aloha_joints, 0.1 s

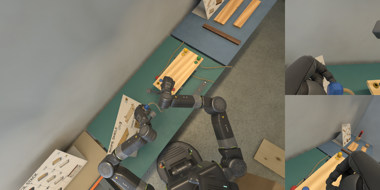R joints 97 18 -74 82 34 -108 99, 621 -121 1201, 40 -2 -92, 62 -73 29, 0, tips 14 41 123, 19 52 126, 7 44 68, -10 41 61, -21 40 55. L joints 100 33 -69 113 56 -93 121, 511 57 1230, 37 -53 -77, -82 -57 0, 13, tips 14 -27 124, 16 -65 125, 7 -45 62, -10 -43 56, -22 -42 51. Torso joints 330. Base. Camera 261 65 2162, 34 -2 -94, -42 -90 -13
[1.741, 0.580, -1.209, 1.965, 0.984, -1.632, 2.116, 0.14, 0.014, -0.027, 0.124, 0.016, -0.065, 0.125, 0.007, -0.045, 0.062, -0.010, -0.043, 0.056, -0.022, -0.042, 0.051, 1.691, 0.310, -1.285, 1.439, 0.593, -1.878, 1.725, 0.00, 0.014, 0.041, 0.123, 0.019, 0.052, 0.126, 0.007, 0.044, 0.068, -0.010, 0.041, 0.061, -0.021, 0.040, 0.055, 0.330, 0.000, 0.000, 0.000]

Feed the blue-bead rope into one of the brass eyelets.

[1.741, 0.580, -1.209, 1.965, 0.984, -1.632, 2.117, 0.01, 0.016, -0.053, 0.115, 0.020, -0.040, 0.115, 0.007, -0.045, 0.063, -0.011, -0.043, 0.056, -0.021, -0.041, 0.051, 1.691, 0.310, -1.285, 1.438, 0.593, -1.878, 1.724, 0.00, 0.014, 0.044, 0.122, 0.019, 0.050, 0.125, 0.007, 0.044, 0.068, -0.010, 0.041, 0.060, -0.021, 0.041, 0.055, 0.330, 0.000, 0.000, 0.000]
